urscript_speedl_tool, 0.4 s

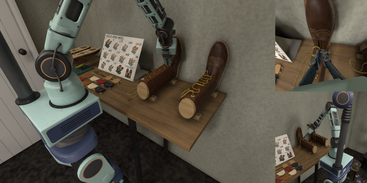R 153 362 867, 17 80 58, 96 0 -28, 6. Base. Camera 534, -4 54 84, 100 8 0

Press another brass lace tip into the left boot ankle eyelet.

speedl(in_tool([-0.004, 0.000, 0.006, 0.00, 0.00, 0.00]), a=5)
rq_move(255)
set_base([0.000, 0.000, 0.000])
